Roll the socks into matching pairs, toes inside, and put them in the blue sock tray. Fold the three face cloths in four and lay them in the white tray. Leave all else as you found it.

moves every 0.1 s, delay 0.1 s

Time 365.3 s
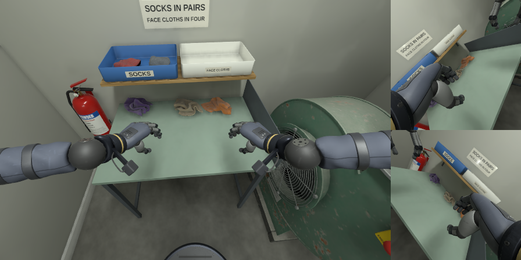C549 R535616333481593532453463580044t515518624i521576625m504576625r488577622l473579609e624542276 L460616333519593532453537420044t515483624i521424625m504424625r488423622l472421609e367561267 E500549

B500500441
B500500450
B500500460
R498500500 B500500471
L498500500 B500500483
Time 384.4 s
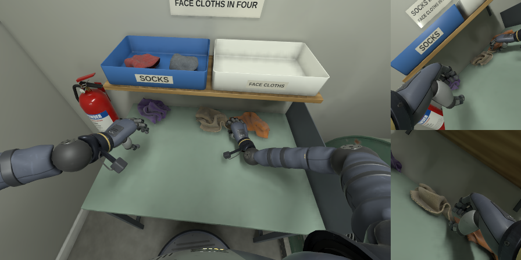C552 R541665382487569571488428568028t515526624i521568625m504569625r488570622l472572609e597596295 L449616329515593534462537415044t515483624i521424625m504424625r488423622l472421609e364561255 E494552

R494505516500507499500e481506509
R497502518500504500500e484504508
R499501517500502500500e488502506
R500500514t500498501
R500500510
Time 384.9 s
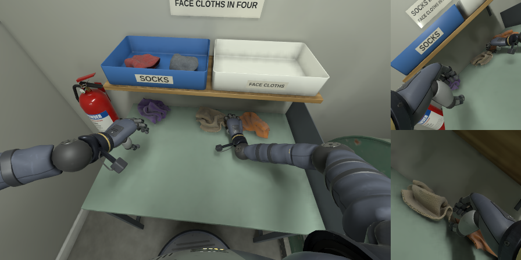C552 R540667390492570571492428569029t515526624i521570626m504569625r488570622l472572609e590598299 L449617329515593534462537415044t515483624i521424625m504424625r488423622l472421609e364561255 E494552

R500500505
hold
hold
R501501501497501500500t499497500
R501501502492502500500
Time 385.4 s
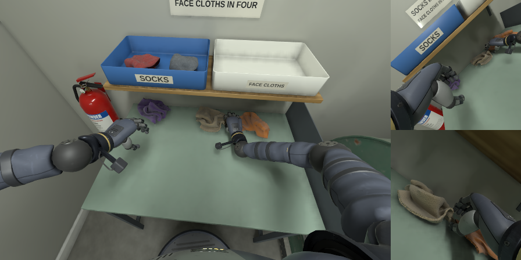C552 R540667392492571570492429570028t515526624i521570626m504569625r488570622l472572609e589597299 L449617329515593534462537415044t515483624i521424625m504424625r488423622l472421609e364561255 E494552

R501501503488502499500
R501501504486502498500t499496501
R501501504484502498500
R502501504484503499500t499495501e500482511
R502502503484502499500
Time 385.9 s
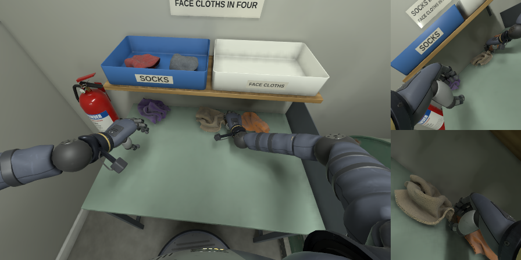C552 R541667393497588548495452588028t516526624i521570626m504569625r488570622l472572609e591591303 L449616329515593534462537415044t515483624i521424625m504424625r488423622l472421609e364561255 E494552

R501503503484502499500t498494501
R501503503483502499500
R502504503483501499500t498493501
R502504503483501499500t498492501
R502504503484502499500
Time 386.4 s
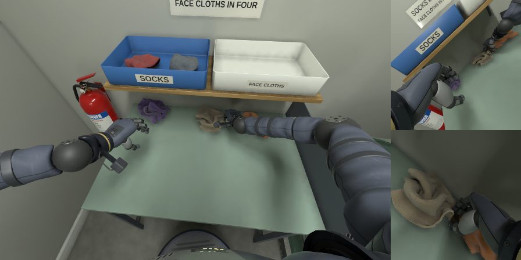C552 R541669394499598519497481598029t515526624i521570626m504569625r488570622l472572609e587580310 L449616329515593534462537415044t515483624i521424625m504424625r488423622l472421609e364561255 E494552

R501504503487501500500t498492501e484483513
R501504502491501500500e487488509
Rt498493501
hold
hold
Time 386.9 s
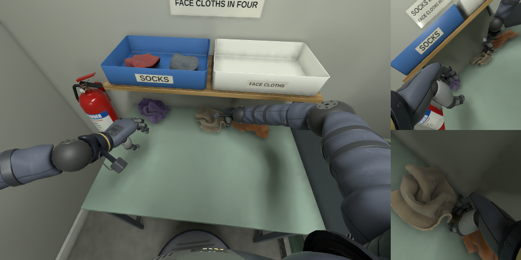C552 R541669394500600509498491600031t514523625i521570626m504569625r488570622l472572609e582575314 L450616329515593534462537415044t515483624i521424625m504424625r488423622l472421609e364561255 E494552

Rt499495500
Rt500504500i500494500m500495500r500494500l500495500
R500502498501500500500t501506500
R500502497502500500500i500493500m500495500r500494500l500495500
R501502498504500500500t501507500i500493500m500495500r500494500l500495500
R501503498505500500500t500506500i500494500m500495500r500494500l500495500
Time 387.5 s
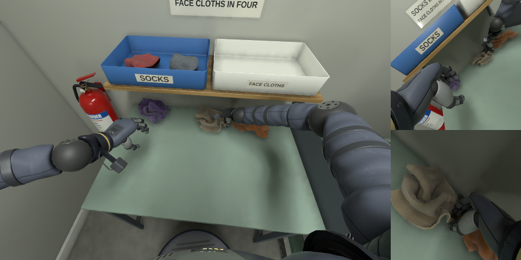C552 R541669394500599511497489599020t515527625i521562626m504563625r488563622l472566609e583576314 L449616329515593534462537415044t515483624i521424625m504424625r488423622l472421609e364561255 E494552

R500503498505501500500t500506499i500494499m500495500r500494500l500495500
R500503498506501500500t500507499m500495500l500495500
R500503498508500500500t500506500m500496500
R501503498509500501500i500499500
R501503498509501501500t501501500r500497500l500496500
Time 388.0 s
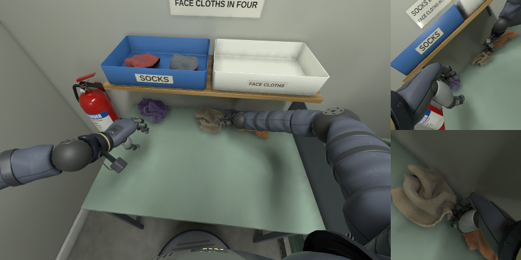C552 R541669393500598521497479598006t515535624i521557625m504557625r488557622l472559609e587580310 L449616329515593534462537415044t515483624i521424625m504424625r488423622l472421609e364561255 E494552

R500503498508500500500t502514495i499491497m500495498r500493500l500493500
Rt503523490i499486495m500492497
R500502501t502519492i499489496m500493497
Rt502515494i500491497m501495498l501498500
Rt501512496i500492498r500499499
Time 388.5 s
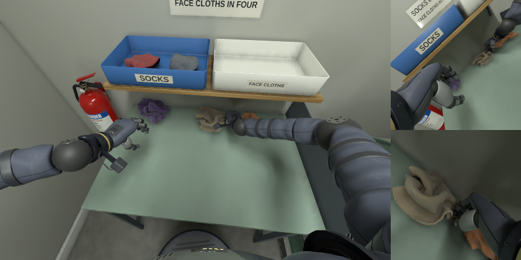C552 R542669392500596529497471596001t515539623i521555625m504555625r488550622l472552609e588583308 L449616329515593534462537415044t515483624i521424625m504424625r488423622l472421609e364561255 E494552

Rt501509497i500494498m501496499
Rt500507498i500495498m500497499r500499500l500499500
Rt500505499i500496499
Rt500503499i500497499m500498499
Rt500507498i499494498m500496499
Rt502519492i499488495m500493497r500499500
Rt504531484i498481491m501490495
Rt504535481i498480490m501489494
Rt504534482i497480491
hold
Rl500499500
Ri497479490m500488494r500499500
Rt503534481
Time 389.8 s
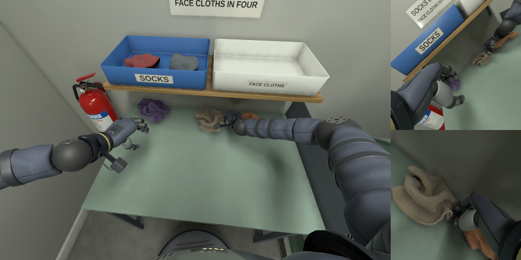C552 R542669392500596529497471596000t517540623i523554626m504554625r488548622l472550609e588583308 L449616329515593534462537415044t515483624i521424625m504424625r488423622l472421609e364561255 E494552

Rl500499500
Ri499478490m503489495
R501500500501501501500
R501496497504500501500
R500490494507498501500e511500494
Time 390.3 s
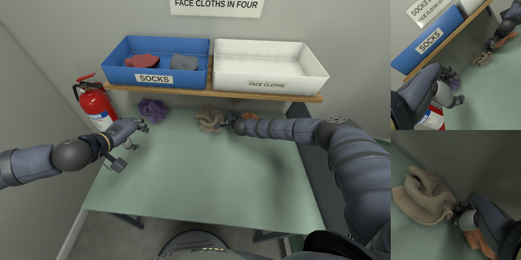C552 R542669392499595530497470595000t517540624i523554626m505554625r488547622l472549609e589584307 L449616329515593534462537415044t515483624i521424625m504424625r488423622l472421609e364561255 E494552

R500485491510496501500t503535481
R500483488510495501500
R500483485509494501500
R500482485507494501500
R500485483506493501500
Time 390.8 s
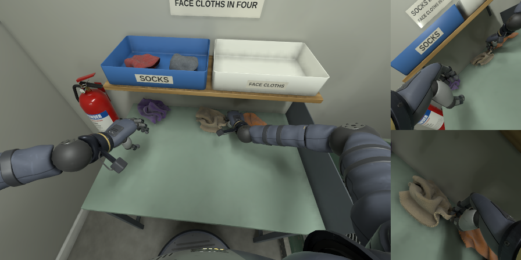C552 R541661387495589545490455589000t517540624i523555626m505554626r488547622l472549609e599583301 L449616329515593534462537415044t515483624i521424625m504424625r488423622l472421609e364561255 E494552

R500486481506493501500e519495487
R500487478506493501500e518495487
R500488479506494501500
R500492483504495501500
R499495488503496501500
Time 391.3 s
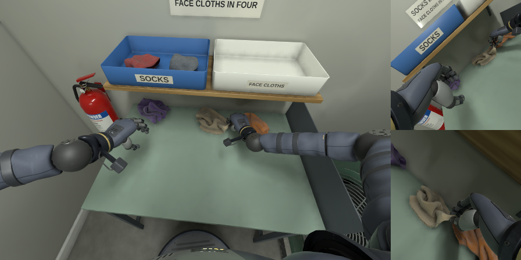C552 R541653376487584553480445581000t517540623i523555626m505554626r488547622l472549609e608581295 L449616329515593534462537415044t515483624i521424625m504424625r488423622l472421609e364561255 E494552

R500498494
hold
hold
hold
hold
R498496490500499500500 L499501500499499496500t500503500i500497500m500497500r500497500l500497500
